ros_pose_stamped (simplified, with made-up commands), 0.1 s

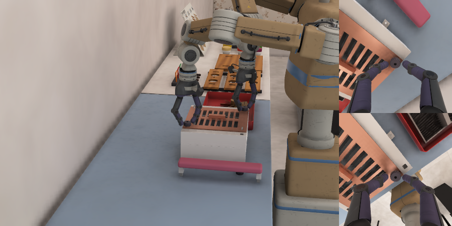R 257 -95 924, 0 0 -100, -68 -74 0, 32, tips 0 -25 146, 0 24 147. L 448 91 925, 0 0 -100, 74 67 0, 31, tips 0 24 146, 0 -24 147. Base. Camera 226 1775 1576, 16 -93 -35, -99 -17 0
right_pose: {position: {x: 0.2574, y: -0.0951, z: 0.9239}, orientation: {x: 0.931, y: -0.364, z: -0.001, w: 0.001}}
right_gripper: {position: 0.0315}
right_thumb: {thumb_x: 0.0000, thumb_y: -0.0246, thumb_z: 0.1461}
right_index: {index_x: 0.0000, index_y: 0.0235, index_z: 0.1465}
left_pose: {position: {x: 0.4477, y: 0.0914, z: 0.9245}, orientation: {x: 0.404, y: 0.915, z: 0.000, w: 0.001}}
left_gripper: {position: 0.0310}
left_thumb: {thumb_x: 0.0000, thumb_y: 0.0241, thumb_z: 0.1458}
left_index: {index_x: 0.0000, index_y: -0.0235, index_z: 0.1469}
base: {forward: 0.0000, left: 0.0000, turn_left: 0.000}

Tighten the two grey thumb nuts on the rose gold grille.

right_pose: {position: {x: 0.2574, y: -0.0947, z: 0.9235}, orientation: {x: 0.992, y: -0.126, z: -0.001, w: 0.001}}
right_gripper: {position: 0.0319}
right_thumb: {thumb_x: 0.0000, thumb_y: -0.0247, thumb_z: 0.1460}
left_pose: {position: {x: 0.4469, y: 0.0911, z: 0.9235}, orientation: {x: 0.169, y: 0.986, z: 0.001, w: 0.000}}
left_thumb: {thumb_x: 0.0000, thumb_y: 0.0233, thumb_z: 0.1457}
left_index: {index_x: 0.0000, index_y: -0.0236, index_z: 0.1470}
base: {forward: -0.0001, left: 0.0000, turn_left: 0.000}
